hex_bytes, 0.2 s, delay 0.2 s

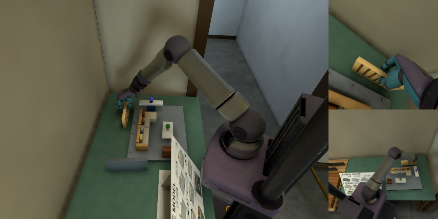R -187 808 870, -1 100 0, -100 -1 0, 10, tips 15 34 124, 23 59 126, 6 59 125, -10 40 58, -21 40 53. Base. Camera 889, 3 68 73, 100 -4 0

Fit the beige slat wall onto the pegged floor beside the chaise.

7E66B575B8117E67FFFFF7FD7EA81780080080080780D8027F580D7F1800800800800800800
